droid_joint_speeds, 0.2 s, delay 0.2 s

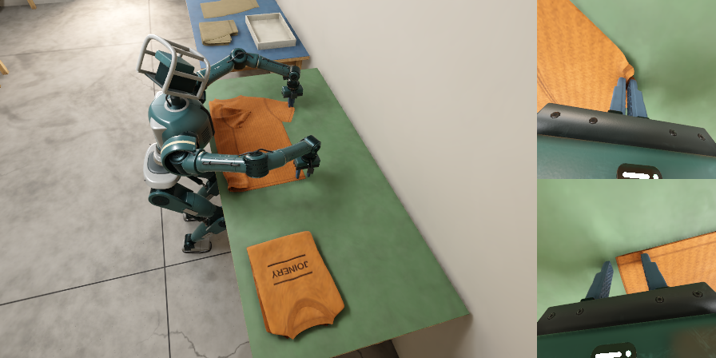R joints 107 25 -123 67 -64 77 -63, 566 -199 820, -6 -1 -100, -99 -13 6, 46. L joints 104 33 -123 55 114 -77 112, 601 323 815, 0 0 -100, 99 11 0, 5. Torso joints 250. Base. Camera 249 -1042 1943, 11 59 -80, 99 -13 3

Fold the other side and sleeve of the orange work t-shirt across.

[-0.04, 0.00, -0.01, 0.00, -0.02, -0.04, 0.01, 0.59, 0.00, 0.00, 0.00, 0.00, 0.00, 0.00, 0.00, 0.94, 0.000, 0.000, 0.000, 0.00]
